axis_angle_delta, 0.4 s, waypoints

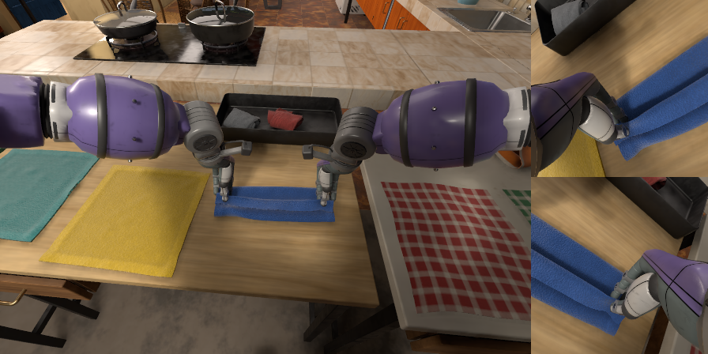R 508 -142 836, -37 2 -93, 93 -4 -37, 4, tips 14 37 125, 21 55 126, 4 57 125, -13 55 122. L 522 99 837, -38 2 -93, -92 4 38, 6, tips 14 -35 124, 21 -54 127, 4 -57 125, -14 -58 122. Base. Head 0 49. Camera 166 0 1306, 66 0 -75, 0 -100 0

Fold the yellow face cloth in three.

right position: 0.6 0.0 0.1; rotation: -0.05 -1.00 0.00 13.1; gripper: 3.3; thumb: 0.1 -1.5 -0.1; index: 0.0 1.6 -0.1; middle: 0.0 1.4 0.0; ring: 0.0 1.6 -0.1
left position: 0.6 0.0 0.1; rotation: -0.04 -1.00 0.01 13.1; gripper: 3.3; thumb: 0.1 1.3 0.0; index: 0.0 -1.7 -0.1; middle: 0.0 -1.3 0.0; ring: 0.1 -1.4 0.0
base: 0.0 -0.1 0.0
head: 0.1 0.0
